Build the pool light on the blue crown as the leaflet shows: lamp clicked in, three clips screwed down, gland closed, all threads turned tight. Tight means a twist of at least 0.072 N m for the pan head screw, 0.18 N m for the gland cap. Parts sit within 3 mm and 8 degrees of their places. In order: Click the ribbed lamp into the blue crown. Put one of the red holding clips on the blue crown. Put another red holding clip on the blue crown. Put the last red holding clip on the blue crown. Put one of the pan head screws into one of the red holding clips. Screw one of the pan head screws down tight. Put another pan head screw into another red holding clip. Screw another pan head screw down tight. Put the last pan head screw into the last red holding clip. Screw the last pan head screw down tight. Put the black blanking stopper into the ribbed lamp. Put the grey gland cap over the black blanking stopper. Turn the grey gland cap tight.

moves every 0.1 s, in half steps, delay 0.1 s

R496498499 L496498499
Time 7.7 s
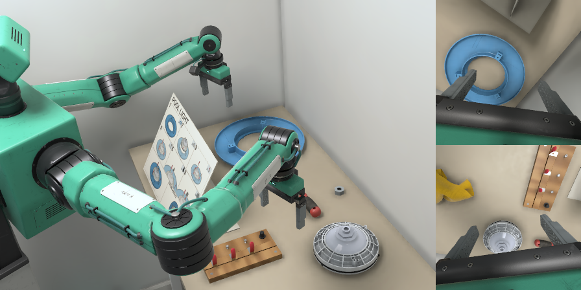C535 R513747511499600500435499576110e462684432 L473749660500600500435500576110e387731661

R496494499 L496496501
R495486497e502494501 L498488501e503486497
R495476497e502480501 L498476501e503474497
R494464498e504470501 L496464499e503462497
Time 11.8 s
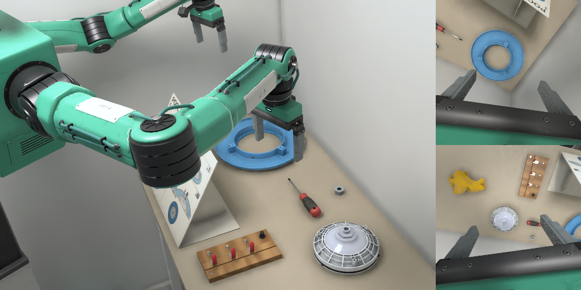C535 R513697511499600500435499576110e462634432 L475699658506600501437503578110e385681662

L506496479493500494500e502496499
L517496453487500488500e502496499
L528496433480500482500e502494501
L534498418477500479500e507504489
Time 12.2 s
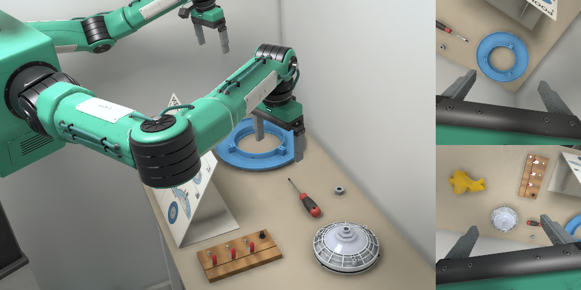C535 R513697510499600500435499576110e462634432 L477699654510599497437509577110e385681663

L536498412473500478500
L537500408473500478500
L538496404473500478500
L538494404473500478500
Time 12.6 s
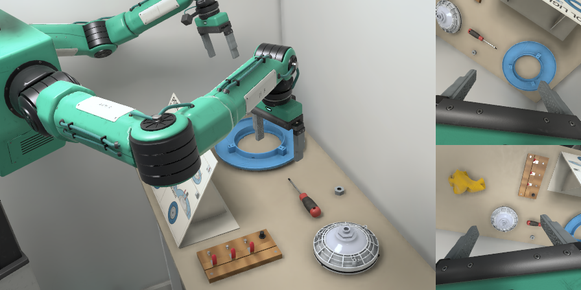C535 R513697511499600500435499576110e462634432 L485699636524595479440532574110e386685659

L537496406473500476500
L536496410475500477500
L533494414475500479500
L532494417475500479500
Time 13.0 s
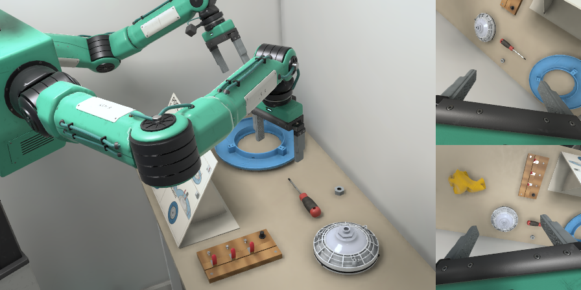C535 R513697511499600500435499576110e462633432 L493699616539584462447554565110e389693650

L527496431480500482500
L517496451487500488500
L507496473491500494500
hold
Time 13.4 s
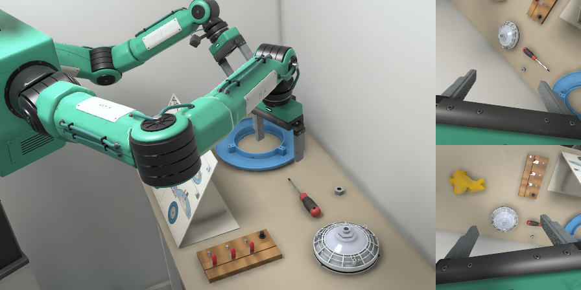C535 R513697511499600500435499576110e462634432 L500698602548572450455569557110e390699641

L496496501
hold
hold
hold
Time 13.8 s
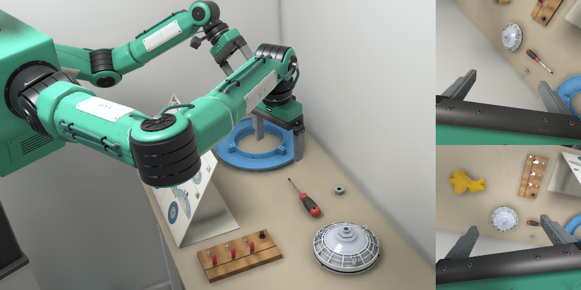C535 R513697511499600500435499576110e462634432 L500698601549571449455570555110e390700641

L496496499
L494496498
hold
L494496500
hold
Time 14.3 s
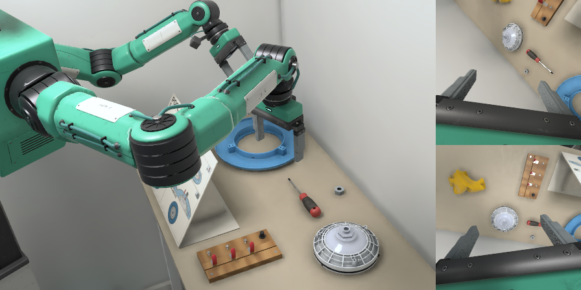C535 R513697511499600500435499576110e462634432 L500698600549571449455570555110e390700641

hold
L480504480490502489500e482530499
L463512461480504480500e458564493
L449518449476504475500
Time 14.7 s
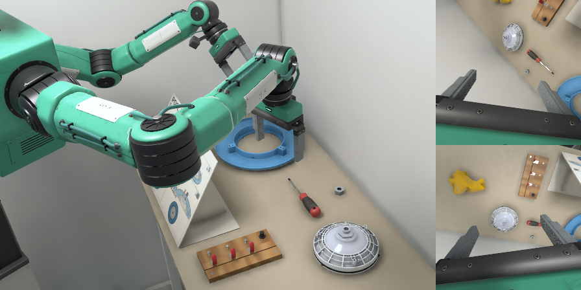C535 R513697511499600500435499576110e462634432 L499698599550569447457573554110e388702641

L446512446474504472500
L443510450472502472500
L439508455472500472500
L436506462472496472500
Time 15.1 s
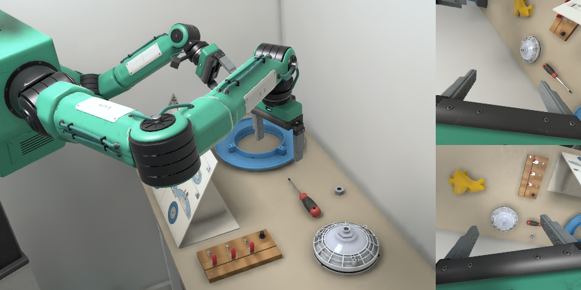C535 R513696511499600500435499576110e462634432 L488701588560547435474588540110e374721636

L432502469472494472500
L428500477474492472500
L426496484476490473500
L423494494476484473500
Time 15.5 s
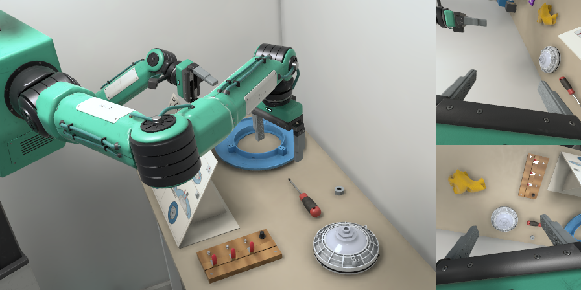C535 R513697511499600500435499576110e462634432 L475702582570521431492597521110e355737626

L421494502476480473500
L420494512479476476500
L422492521480474480500
L422490529480472482500
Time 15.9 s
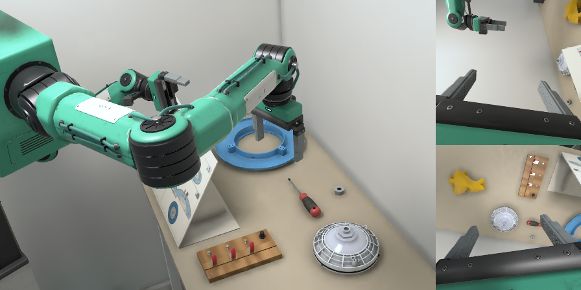C535 R513697511499600500435499576110e462634432 L459701582580496441508600505110e332747614

L422492535482470483500e395510437
L422492544483468485500e397502437
L423494548485466488500e400496440
L433494542488470491500e418492451
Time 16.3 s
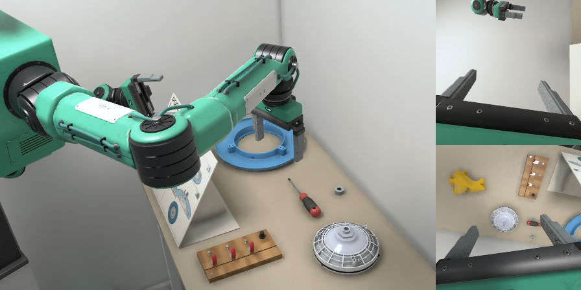C535 R513697511499600500435499576110e462634432 L443700590590480461520598495110e309750602

L445496535491476494500e437490463
L470496521495486497500
hold
L498498501
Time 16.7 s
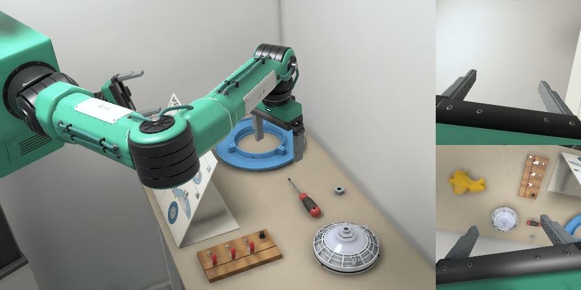C535 R512697510499600500435499576110e462634432 L431699597594473479526596493110e295748594

hold
B501500501
B506500509
B515499525
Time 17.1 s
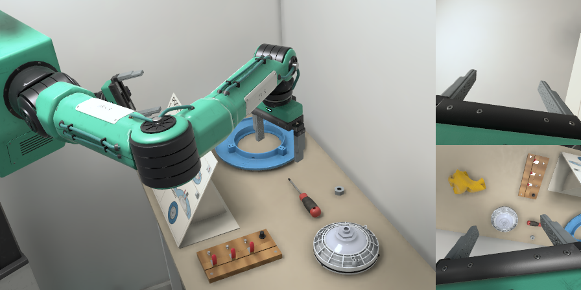C535 R513697511499600500435499576110e462634433 L432699597594473479526596493110e294748594

L501500504 B526499542
B535499556
B541500564
B544500569
